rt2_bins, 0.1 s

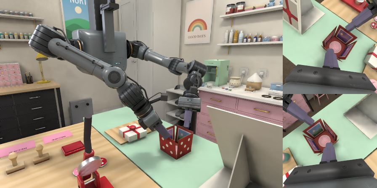R 659 -71 97, 30 54 -78, 87 -49 -1, 0. L 660 54 97, 30 -55 -78, -88 -47 0, 0. Base. Camera 1048 -489 407, -76 59 -25, 62 79 -2

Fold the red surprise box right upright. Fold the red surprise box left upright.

0 129 135 127 133 125 135 255 128 128 128 128 128 128 255 128 128 128
